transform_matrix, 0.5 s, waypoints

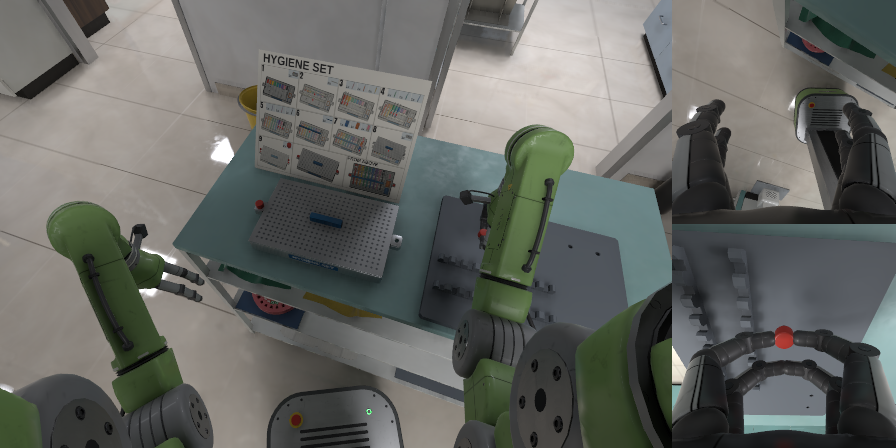R 424 -383 940, -4 -11 -99, 94 -35 0, 14, tips 18 -14 130, 18 16 130, -18 5 130, -18 -5 130. L 381 334 903, 0 0 -100, 0 -100 0, 126, tips 18 74 147, 18 -74 147, -18 -74 147, -18 74 147. Base. Head -6 57. Camera 101 -7 1553, 54 -5 -84, -10 -100 0
right matrix: 0.349 0.936 -0.036 0.424 0.930 -0.351 -0.109 -0.383 -0.115 0.004 -0.993 0.940; gripper: 0.014; thumb: 0.018 -0.014 0.130; index: 0.018 0.016 0.130; middle: -0.018 0.005 0.130; ring: -0.018 -0.005 0.130
left matrix: 1.000 -0.001 -0.002 0.381 -0.001 -1.000 0.002 0.334 -0.002 -0.002 -1.000 0.903; gripper: 0.126; thumb: 0.018 0.074 0.147; index: 0.018 -0.074 0.147; middle: -0.018 -0.074 0.147; ring: -0.018 0.074 0.147
base: 0.000 0.000 0.000
head: -0.099 1.000

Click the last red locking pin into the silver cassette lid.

right matrix: 0.365 0.930 -0.044 0.443 0.924 -0.368 -0.100 -0.249 -0.109 -0.004 -0.994 0.939; gripper: 0.000; thumb: 0.019 0.001 0.120; index: 0.018 -0.009 0.114; middle: -0.018 -0.017 0.112; ring: -0.018 0.017 0.112
left matrix: 1.000 -0.001 -0.001 0.381 -0.001 -1.000 0.003 0.334 -0.001 -0.003 -1.000 0.903
